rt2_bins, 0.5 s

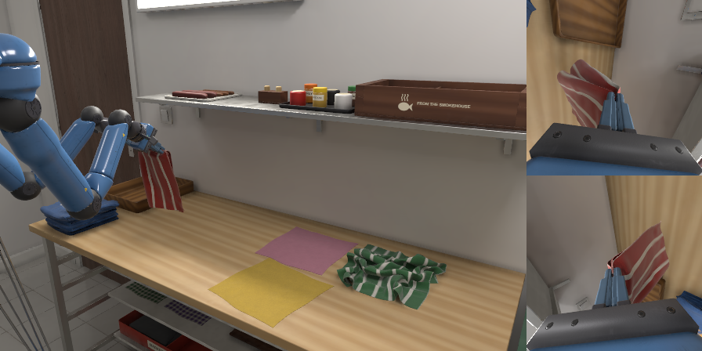R 668 -56 337, 78 5 -62, -62 2 -78, 3. L 677 85 336, 78 -4 -62, 62 -10 78, 3. Base. Camera -441 -1237 724, 80 52 -30, 54 -84 -2

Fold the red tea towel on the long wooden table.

0 80 124 118 128 136 123 249 79 124 118 127 136 134 255 128 128 128
